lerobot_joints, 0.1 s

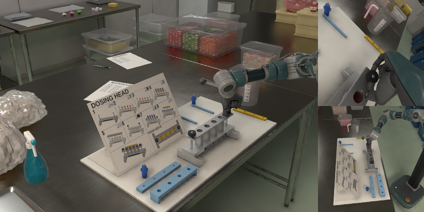R joints 17 68 -32 112 40 -115 135, 382 -430 127, 0 -1 -100, -31 -95 1, 13, tips 14 27 106, 18 66 108, 6 45 63, -10 43 56, -22 42 51. Torso joints 776. Base. Camera 343 966 861, 22 -87 -45, -97 -24 -1
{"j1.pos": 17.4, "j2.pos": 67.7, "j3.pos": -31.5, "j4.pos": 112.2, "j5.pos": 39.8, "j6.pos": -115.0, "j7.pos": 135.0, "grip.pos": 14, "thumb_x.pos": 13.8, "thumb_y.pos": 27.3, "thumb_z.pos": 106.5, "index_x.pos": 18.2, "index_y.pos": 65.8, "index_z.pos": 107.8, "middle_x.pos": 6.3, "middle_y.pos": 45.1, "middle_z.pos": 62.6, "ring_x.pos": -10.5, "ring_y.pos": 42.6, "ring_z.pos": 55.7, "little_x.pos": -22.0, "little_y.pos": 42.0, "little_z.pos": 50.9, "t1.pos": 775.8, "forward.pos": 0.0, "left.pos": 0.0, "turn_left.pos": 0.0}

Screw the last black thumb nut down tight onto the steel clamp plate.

{"j1.pos": 17.6, "j2.pos": 67.5, "j3.pos": -31.5, "j4.pos": 111.8, "j5.pos": 39.7, "j6.pos": -115.2, "j7.pos": 135.2, "grip.pos": 16, "thumb_x.pos": 13.3, "thumb_y.pos": 25.1, "thumb_z.pos": 106.6, "index_x.pos": 17.2, "index_y.pos": 67.1, "index_z.pos": 108.0, "middle_x.pos": 6.3, "middle_y.pos": 44.9, "middle_z.pos": 63.2, "ring_x.pos": -10.7, "ring_y.pos": 42.9, "ring_z.pos": 55.3, "little_x.pos": -21.6, "little_y.pos": 41.9, "little_z.pos": 51.1, "t1.pos": 775.9, "forward.pos": -0.1, "left.pos": -0.1, "turn_left.pos": 0.0}
